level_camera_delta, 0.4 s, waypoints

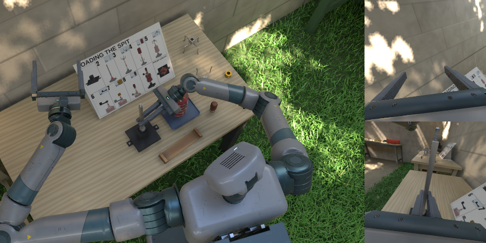R -81 1449 614, -76 38 -53, -57 0 82, 12. L -349 1106 666, -19 7 98, 97 20 17, 128. Base. Camera 2338, 6 92 39, 100 -6 0

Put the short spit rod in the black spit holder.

R500503500500500500488 L500500500500500500500 B500500500
